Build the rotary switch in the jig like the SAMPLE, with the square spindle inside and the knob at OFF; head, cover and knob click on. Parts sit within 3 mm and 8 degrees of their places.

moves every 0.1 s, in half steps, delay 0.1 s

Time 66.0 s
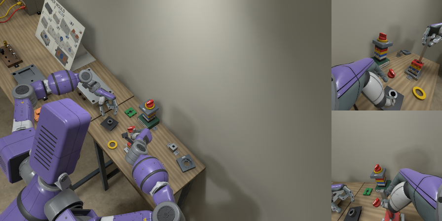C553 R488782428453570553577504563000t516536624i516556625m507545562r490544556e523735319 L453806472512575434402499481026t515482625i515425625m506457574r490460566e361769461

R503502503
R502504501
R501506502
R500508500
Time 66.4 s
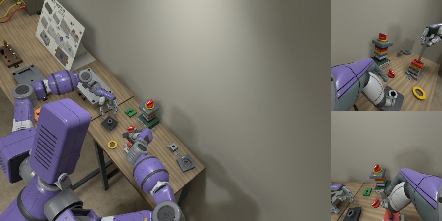C553 R489783429453570553577504563000t516536624i516556625m507545562r490544556e523736320 L453806472512575434402499481026t515482625i515425625m506457574r490460566e361769461

R500508500
R500508500
R500508500
hold
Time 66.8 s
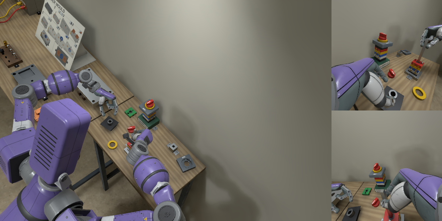C553 R489784429453570553577504563000t516536624i516556625m507545562r490544556e523737320 L453806472512575434402499481026t515482625i515425625m506457574r490460566e361769461

hold
hold
R499500496501502498500
R497500495505504497500
R497500495505504497500
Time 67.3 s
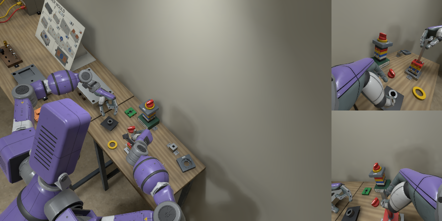C553 R489785429454570554578503563000t516536624i516556625m507545562r490544556e523738320 L453806472512575434402499481026t515482625i515425625m506457574r490460566e361769461

R495502495505502497500
R497512497e502506499
R500526500
R500536500
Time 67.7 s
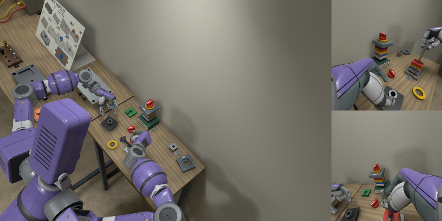C553 R488786428456569557579499562000t516536624i516556625m507545562r490544556e524740320 L453806472512575434402499481026t515482625i515425625m506457574r490460566e361769461

R500540500
R500538500
R500536500
R500528500i502488496
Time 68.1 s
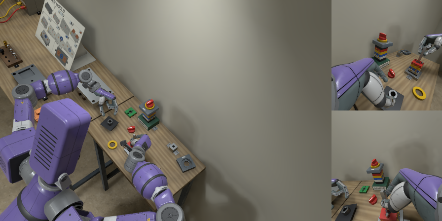C553 R488794428456569557579499562000t516536624i516556625m507545562r490544556e525746321 L453806472512575434402499481026t515482625i515425625m506457574r490460566e361769461

R500520500
R500516500
R500514500
hold
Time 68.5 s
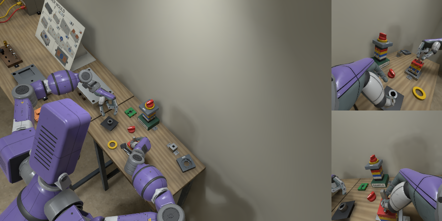C553 R488799428456569557579499562000t516536624i516556626m507545562r490544556e526750322 L453806472512575434402499481026t515482625i515425625m506457574r490460566e361769461

hold
hold
R500500500t500505499i501494498
Rt501500500i500499500
Rt500499500i500501500
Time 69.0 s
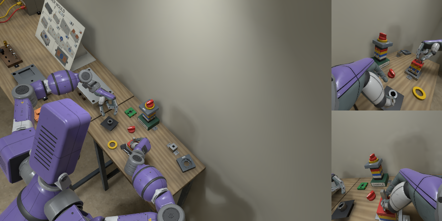C553 R488800428456569557579499562000t516536624i517556626m507545562r490544556e526751322 L453806472512575434402499481026t515482625i515425625m506457574r490460566e361769461

Rt500499500i500502500
Rt500498500i500502500
Rt500497500i500503500
Rt500491500i499510500m500499504r500498504
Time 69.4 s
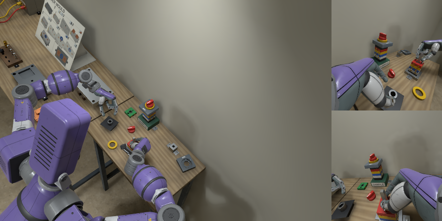C553 R488800428456569557579499562003t516534624i517558626m507545562r490544556e526751322 L453806472512575434402499481026t515482625i515425625m506457574r490460566e361769461

Rt500493500r500497506
Rm500499508r500497507
Rt499499500r500499505
Rr500500504
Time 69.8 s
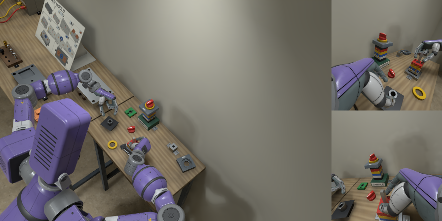C553 R488800428456569557579499562014t516526624i516568626m507544567r490541562e526751322 L453806472512575434402499481026t515482625i515425625m506457574r490460566e361769461

Rm500500502
Rm499500502
Rm499500502r500500501
Rm500500502
Rm500500502
hold
R503488495e498482492 L501508496499500498500
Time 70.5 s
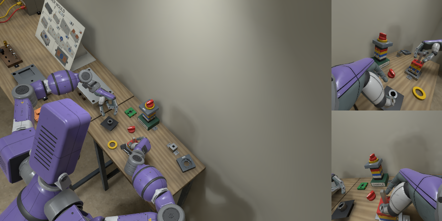C553 R488800428456569557579499562014t515526624i516569626m506543573r490540566e526751322 L453806472512575434402499481026t515482625i515425625m506457574r490460566e361769461

R509468487 L501524489
R518456473 L502534483
R532454456 L503536481
R546472438 L503534481499500498500
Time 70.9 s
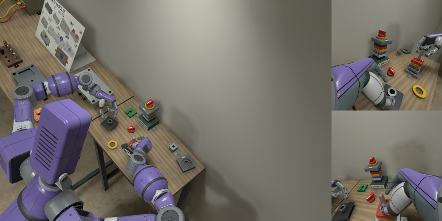C553 R490794425456569557579499562014t515526624i516569626m506543574r490540566e525746317 L453810470513574434402500481026t515482625i515425625m506457574r490460566e360771461

R553494426e488502402 L502528485
R554510424e484512401 L502518491t500494500i500506500
R551518428e482528408 L501508496t500489500i500511500
R542520441e482534424 Lt500488500i500512500
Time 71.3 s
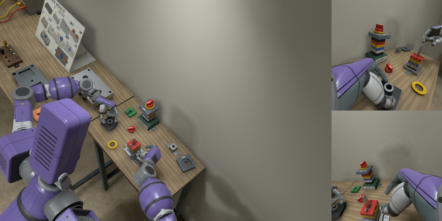C553 R501792411456569557579499562014t515526624i516569626m506543574r490540566e523746297 L454816467513574434402501481025t515481625i515426626m506457574r490460566e359772460

R532516456 Lt500497500i500504500
R519512472 Lt500494498i501507498m500500499r500500499
Lt501487495i502514495m500500497r500500497
Lt502480493i503519493
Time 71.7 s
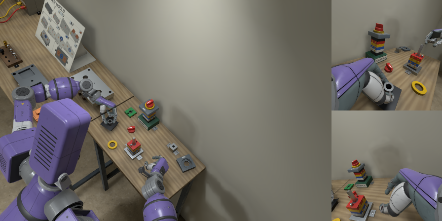C553 R508795401456569557579499562014t515526624i516569626m506543574r490540566e520751284 L453816466513574434402501481013t515473625i515434626m506457574r490460566e359772460

Lm500500497r500500497
Lm500500497r500500497
Lm500500497
L500492500m500500497r500500497
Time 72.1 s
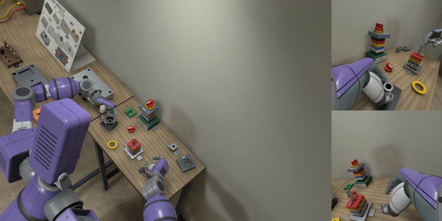C553 R508795400456569557579499562014t515526624i516569626m506543574r490540566e520751284 L453816466513574434402501481010t515471624i516436625m507456569r490460561e359772460

L501480502
L501470502m500500497r500499497
L500464500
L499470498m500500497r500499498
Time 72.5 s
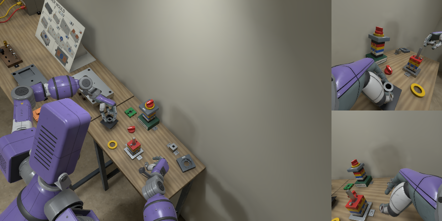C553 R508795400456569557579499562014t515526624i516569626m506543574r490540566e520751284 L454812467513574434402501481010t515471624i516436625m507456566r490459558e359771460

L500484500
hold
Lm500499499r500499499
hold
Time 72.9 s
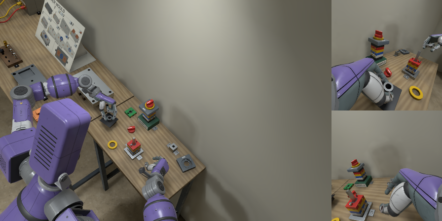C553 R508795400456569557579499562014t515526624i516569626m506543574r490540566e520751284 L454809467513574434402501481010t515471624i516436625m507456564r490458557e358770460

L501484498
L505456495500498500500
L511432487500488500500
L519420472500476500500
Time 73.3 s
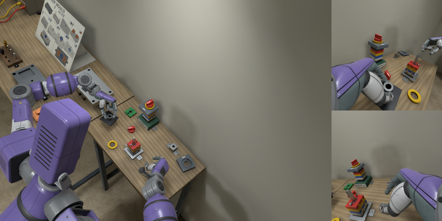C553 R508795401456569557579499562014t515526624i516569626m506543574r490540566e520751284 L454803466514574434402501479011t515471624i516436625m507455563r490457556e358769460

L528428464502468501500
L529442461502462501500
L529456461500460500500
L527466462498460499500
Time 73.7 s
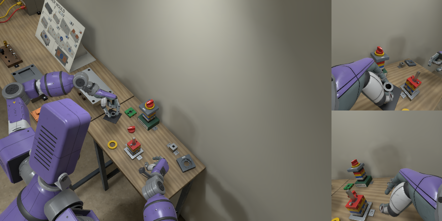C553 R508795400456569557579499562014t515526624i516569626m506543574r490540566e520751284 L461789459529575441410500456011t515471624i516436625m507455563r490457556e353764459

L527474462498460501500
L527478462500460500500
L527480462500460500500e517488508
L527482462500460500500e530484513
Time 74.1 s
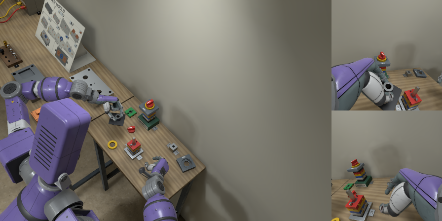C553 R508795400456569557579499562014t515526624i516569626m506543574r490540566e520751284 L467783451545575452427500432011t515471624i516436625m507455563r490457556e353762458

L529484461500460500500
L530488463500460500500
L530488463500460500500
L530490463500460500500t503481495r500499500
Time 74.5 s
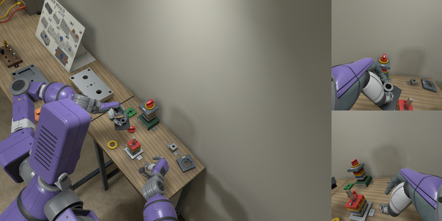C553 R508795400456569557579499562014t515526624i516569626m506543574r490540566e520751284 L474780443557576467450500413011t515471624i516436625m507455563r490457556e362759462

L531492461500460500500
L533496460500458500500
L533500460498460501500
L533502460499462502500e626474485
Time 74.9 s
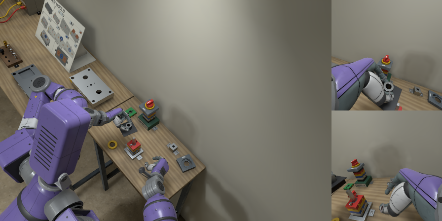C553 R508795400456569557579499562014t515526624i516569626m506543574r490540566e520751284 L481779435564575486478501403011t516471624i516436625m507455563r490457556e384756465

L526510466501470502500
L519518472500480500500
L512520484500488500500
L505510495
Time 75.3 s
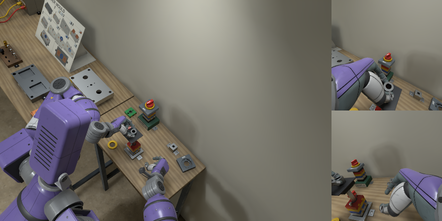C553 R508795400456569557579499562014t515526624i516569626m506543574r490540566e520751284 L486781429566575498497500400011t516471624i516436625m507455563r490457556e406753462

hold
hold
hold
L500502500501504502500
L500502500499506502500
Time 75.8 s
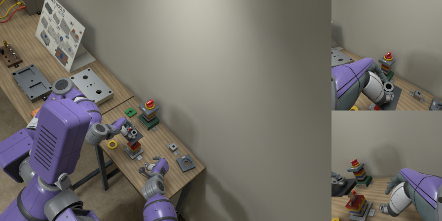C553 R508795400456569557579499562014t515526624i516569626m506543574r490540566e520751284 L487782429565576499498500400011t516471624i516436625m507455563r490457556e409754461

L498506501
L498508501
L500510500
L500510500
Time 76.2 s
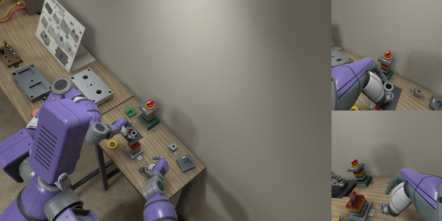C553 R508795400456569557579499562014t515526624i516569626m506543574r490540566e520751284 L486783429565576497496500400011t516471624i516436625m507455563r490457556e407755462

L500510500
L500508500
hold
L500502500
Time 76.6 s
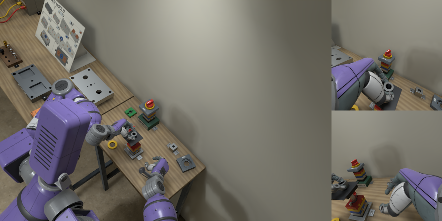C553 R508795400456569557579499562014t515526624i516569626m506543574r490540566e520751284 L486785429565576497496500400011t516471624i516436625m507455563r490457556e408756462

hold
hold
L500512500
L500526500
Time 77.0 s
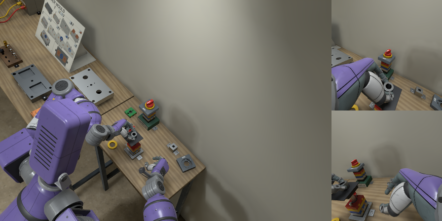C553 R508795400456569557579499562014t515526624i516569626m506543574r490540566e520751284 L487786429565576497496500400011t516471624i516436625m507455563r490457556e408756462

L500534500
L500536500e500514500
L498530501
L498520501
